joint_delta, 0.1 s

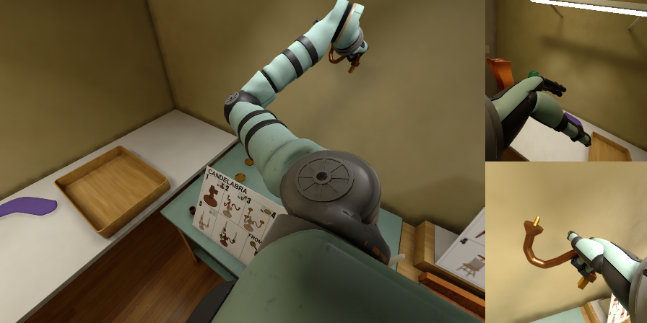R joints 71 40 81 103 -43 -85 35, 148 -762 609, 19 -43 -89, -61 -76 24, 0, tips 45 84 65, 19 39 47, 4 38 45. L joints -10 137 28 128 -144 46 -24, 468 220 702, 68 -58 -44, -69 -71 -13, 81, tips 13 10 103, 18 -89 104, 3 -89 105. Torso joints 441. Base. Head -54 45. Camera 40 -67 817, 41 -57 -71, -81 -59 0

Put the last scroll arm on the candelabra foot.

R501504494497502496503500t501501500i500502499m500503499 L499500500500498500501500 B500500500
